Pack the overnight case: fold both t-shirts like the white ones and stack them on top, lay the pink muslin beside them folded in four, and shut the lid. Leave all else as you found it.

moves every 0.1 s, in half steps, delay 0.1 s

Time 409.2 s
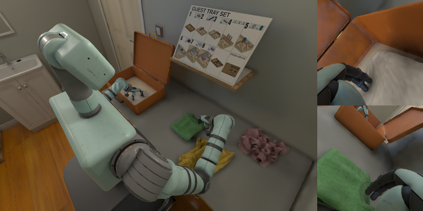C546 R554682380496599510460489591039t512514605i518565605m503566605e530658297 L445695465501600500417501445066t513502604i518419605m504427605e380662397

L512512516496506502500m499484501
L511510515494506503500m499484501
L511510515496504504500m499484501
L511512512497504503500m499485500
L506512508
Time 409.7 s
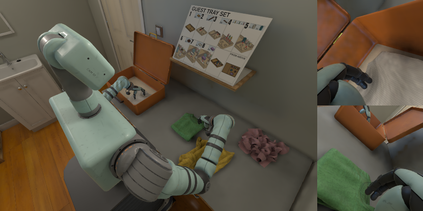C546 R554682380496599510460489591039t512514605i518565605m503566605e530658297 L448695469501600500414501448070t513502604i518419605m503419605e383661402

hold
L503512503
Lm500494501
Lt500495501i500503501m500500501
L501508501t500488501i499507501m501506501e509502502
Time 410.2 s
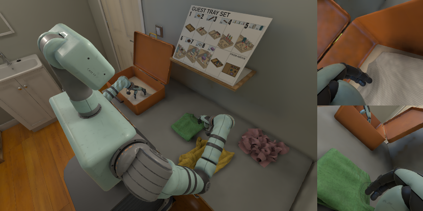C546 R554682380496599510460489591039t512514605i518565605m503566605e530658297 L449695469501600500414501449074t513503604i518419605m503412605e383661403

L500490500t501480501i499512501m501510501e505500507
L499470499496502504500t501473499i499517500m501512501e498492514
L496458496496510502500t501484499i500510500m500509500e488486522
L491458492496518499500t499517499i501488499m500498500e484480523
L488468486493524499500t499523500e483480522
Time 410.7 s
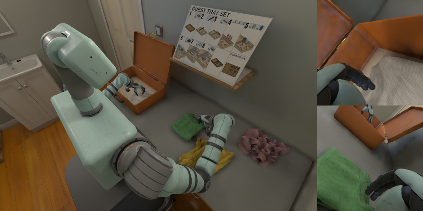C546 R554682381496599510460490591039t512514605i518565605m503566605e530658297 L448689469500600497411498455042t513482605i517432606m504424606e381659406

L494482489
L498494496497506500500i500496499
hold
L501498499500500500500
hold
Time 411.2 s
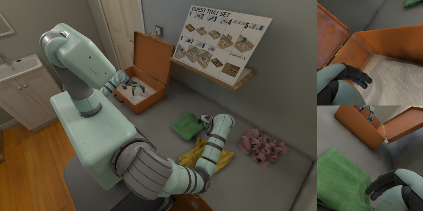C546 R554682381496599510460490591039t512514605i518565605m503566605e530658297 L447687468499600495407497462070t512502605i518419605m504419606e380657408

hold
Lt501500500i500499500
Lt520488501i501491498m500495500
Lt542466493i502477491m500485499
Lt547444478i504468482m500465490
Lt525432463i504471480m500461482
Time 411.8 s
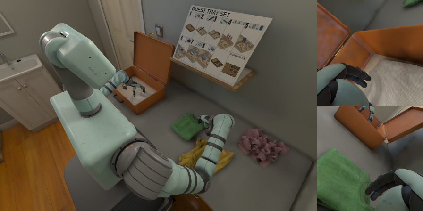C546 R554682381496599510460489591039t512514605i518565605m503566605e530658297 L447687468499600495407498462064t543483604i519404600m504409606e380657408

Lt496440464m500470482
Lt484462476i501492492m500486490
Lt488486492i500499499m500496497
Lt494500502i496512511m500511509
Lt495514509i492538523m499547518
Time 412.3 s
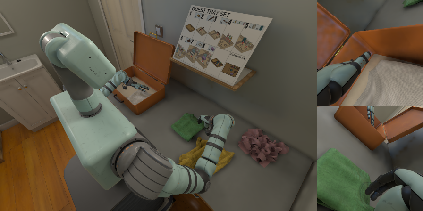C546 R554682381496599510460489591039t512514605i518565605m503566605e530658297 L447687468499600495407498462025t551416564i522381584m504373588e380657408

Lt488525510i493564522m500580497
Lt478535504i496561511m502575468
Lt475533496i499544500m503543462
Lt481524494
Lt490512496m500502492
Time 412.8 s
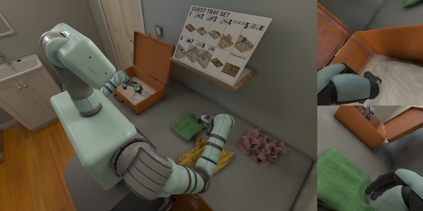C546 R554682381496599510460489591039t512514605i518565605m503566605e530658297 L447687468499600495407498462000t530448572i514450607m505461574e380657408

Lt496505498i501504499m500501495
L498496496500502500500i500501500m500500496
L497492492499508499500t499501499i500502499m500500497
L494490489499516499500t499502499
L492490485496524499500
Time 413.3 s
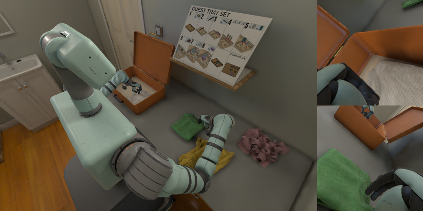C546 R554682381496599510460489591039t512514605i518565605m503566605e530658297 L447686467500600494406498466000t520462568i514459605m505464563e379656409

L490490481494528497500t499501500i500499501
L489488482494530497500t499500500i500499501
L489490482496530499500
L490490481496530499500t499500500
L490492481494530497500i500499500
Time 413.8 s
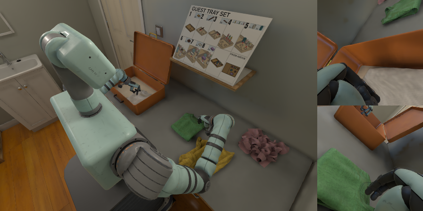C546 R554682381496599510460489591039t512514605i518565605m503566605e530658297 L445685463499600490401498490000t519463567i515461604m505464563e376653412

L489494482494532497500e502490515
L491496484493530499500e505490515
L491496484493528502500i500499500e503486521
L491496484492530503500e504482525
L491498484490530505500i500499500e507482525
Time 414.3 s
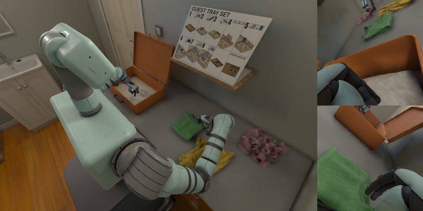C546 R554682381496599510460489591039t512514605i518565605m503566605e530658297 L442684458497599485402499519000t518463568i515462604m505464563e376649416

L491498484490528505500i499500500
L492500485490528505500
L492500485490528505500i500499501
L492500485490530505500i500498501
L492502485490530505500i500497501
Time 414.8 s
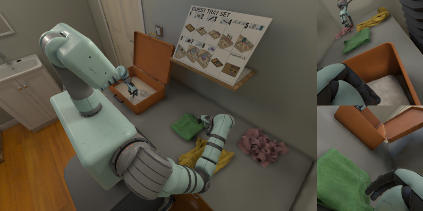C546 R554682381496599510460490591039t512514605i518565605m503566605e530658297 L439684454488597479411499545000t518464568i515462604m505464563e378645422

L492504485492528506500
L492504485493526505500
L494502489495520503500
L497500492496514502500
hold
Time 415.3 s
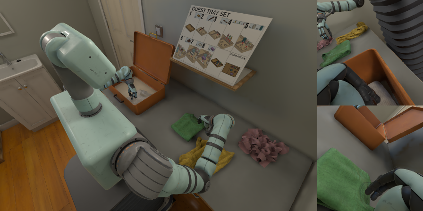C546 R554682381496599510460490591039t512514605i518565605m503566605e530658297 L437686451478594476425499566000t518463568i515461604m505464563e381641427

hold
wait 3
L500498494
hold
hold
L501498487499500501500
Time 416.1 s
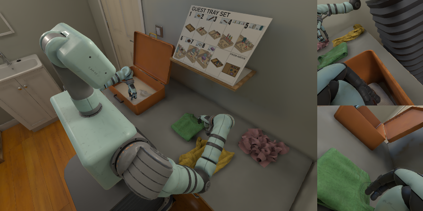C546 R554682381496599510460490591039t512514605i518565605m503566605e530658297 L437686450477594476427500568000t518463568i515461604m505464563e381641428

L500502476
L500508470
L503512467e495522479
L501516469
L501518474
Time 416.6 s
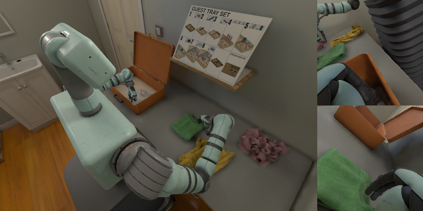C546 R554682381496599510460490591039t512514605i518565605m503566605e530658297 L437689444476594475427500568000t518463568i515461604m505464563e379645423

L501518484
L501514490
L500508494
hold
hold
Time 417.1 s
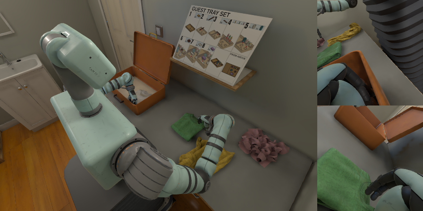C546 R554682381496599510460490591039t512514605i518565605m503566605e530658297 L437694441476594475427500568000t518463568i515461604m505464563e380647421

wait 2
L499500499
L499504499
L501506499
L501508499
L500508497
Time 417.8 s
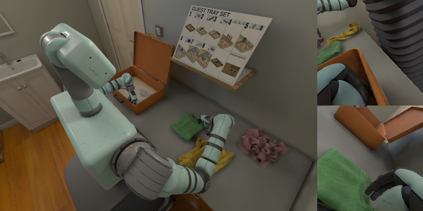C546 R554682381496599510460489591039t512514605i518565605m503566605e530658297 L437695441476594475427500568000t518463568i515461604m505464563e380648421

L500508497
L499506499
L499502499501500499500
L501500499
hold
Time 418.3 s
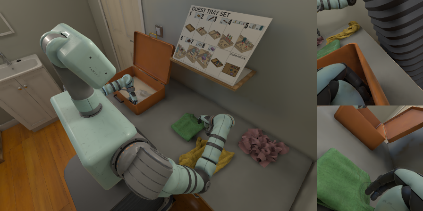C546 R554682381496599510460489591039t512514605i518565605m503566605e530658297 L437698441477594475427500568000t518463568i515461604m505464563e381649420

L500496497
hold
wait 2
L497498500
L495498503
L493496505
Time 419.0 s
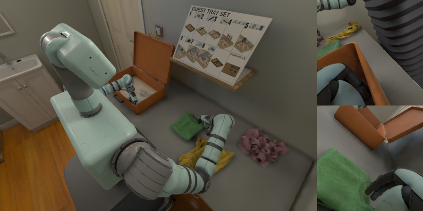C546 R554682381496599510460489591039t512514605i518565605m503566605e530658297 L437698441477594475427500568000t518463568i515461604m505464563e381649420

L492496506
L492496506
L493498507
L493498507
L492496506
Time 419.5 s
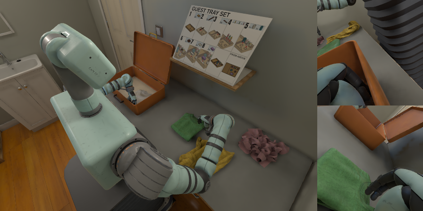C546 R554682381496599510460489591039t512514605i518565605m503566605e530658297 L435698444477594475427500568000t518463568i515461604m505464563e381648421

L492496506
L492498506
L492498506
L492496506
L492496506
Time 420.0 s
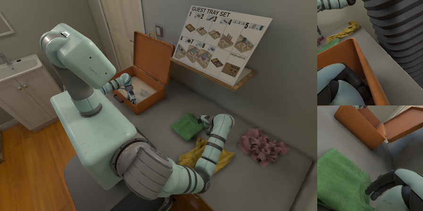C546 R554682381496599510460489591039t512514605i518565605m503566605e530658297 L433698446477594475427500568000t518463568i515461604m505464563e380647422

L492496506
L493496507
L493498507
L492498506
L493496505e507502501
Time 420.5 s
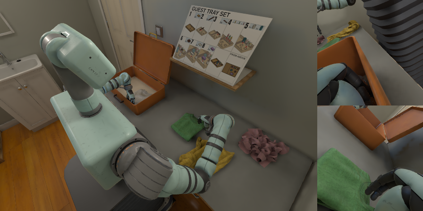C546 R554682381496599510460489591039t512514605i518565605m503566605e530658297 L431698448477594475427500568000t518463568i515461604m505464563e380646423

L495496506
L493498507
L492498506
L493496507
L493496507
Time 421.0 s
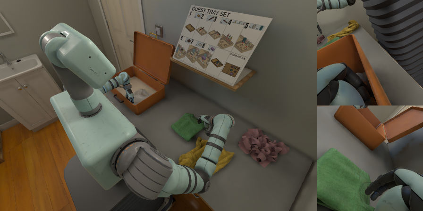C546 R554682381496599510460489591039t512514605i518565605m503566605e530658297 L429698451477594475427500568000t518463568i515461604m505464563e381646423

L496496507
L496496507
L496496507
L496496507
L499498507
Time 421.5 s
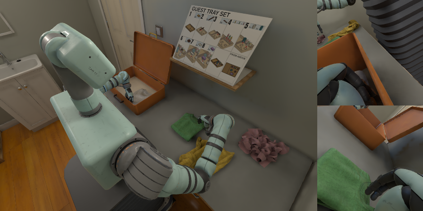C546 R554682381496599510460489591039t512514605i518565605m503566605e530658297 L428698454477594475427500568000t518463568i515461604m505464563e382645425

L503498508
L505496510
L505496507
L507496504i499498501
L510496504
